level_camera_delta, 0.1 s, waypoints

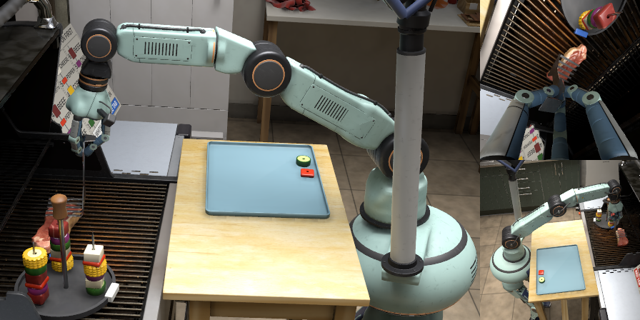R -305 702 1325, -18 98 -3, -97 -19 -12, 0, tips 0 -10 146, 6 4 146, -6 4 146. Base. Camera 1832, 3 47 88, 100 -6 0

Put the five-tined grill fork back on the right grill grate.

R508499500500500499500t500509496i488493493m511493493 B500500500
